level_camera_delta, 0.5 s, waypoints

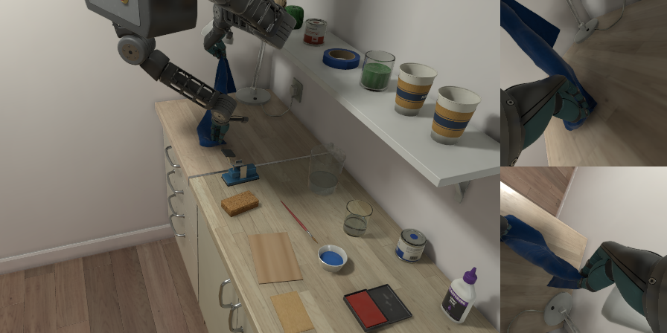R -74 657 1682, 41 80 45, -91 38 16, 0, tips 14 39 125, 21 51 126, 3 49 126, -12 47 122. L -66 924 1489, -13 99 -1, 6 -1 -100, 0, tips 17 -48 123, 21 -63 125, 4 -52 125, -13 -53 121. Base. Camera 958, 3 57 82, 100 -6 0

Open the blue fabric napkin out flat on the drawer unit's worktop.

R500500500t502515495i500492497m501495498r500501500 L497480499500500500500t498499500i500499500m501502499r500500500 B500500500
